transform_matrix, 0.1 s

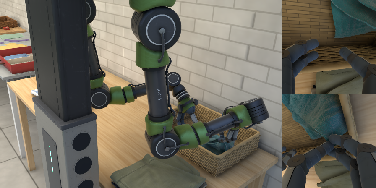R 452 -255 147, 6 29 -96, -25 -92 -30, 0, tips 0 0 143, 12 9 145, -12 0 145. L 432 -87 109, 0 -24 -97, 0 -97 24, 36, tips 0 27 146, 12 -26 147, -12 -26 147. Base. Camera -437 -808 777, 57 71 -41, 78 -62 2
right matrix: 0.965 -0.254 0.064 0.452 -0.261 -0.921 0.288 -0.255 -0.015 -0.295 -0.955 0.147; gripper: 0.000; thumb: 0.000 0.000 0.143; index: 0.012 0.009 0.145; middle: -0.012 0.000 0.145
left matrix: 1.000 -0.004 0.000 0.432 -0.003 -0.972 -0.237 -0.087 0.001 0.237 -0.972 0.109; gripper: 0.036; thumb: 0.000 0.027 0.146; index: 0.012 -0.026 0.147; middle: -0.012 -0.026 0.147
base: 0.000 0.000 0.000

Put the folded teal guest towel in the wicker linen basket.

right matrix: 0.965 -0.254 0.063 0.452 -0.261 -0.921 0.288 -0.255 -0.015 -0.295 -0.955 0.147; thumb: 0.000 0.022 0.129; index: 0.012 -0.009 0.136; middle: -0.012 -0.018 0.135
left matrix: 1.000 -0.004 0.002 0.436 -0.003 -0.976 -0.218 -0.099 0.003 0.218 -0.976 0.100
